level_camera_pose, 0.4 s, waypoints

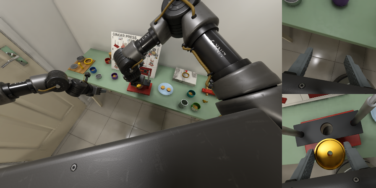R -24 516 409, 10 91 41, 97 0 -24, 60. L -299 572 385, 16 85 50, 95 0 -30, 65. Base. Camera 648, 0 85 52, 100 0 0
R494629352510591541597500476060 L425643346516585550595500470065 B500500500

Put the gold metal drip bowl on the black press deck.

R495629354510591541597500476048 L426643346516585550595500470065
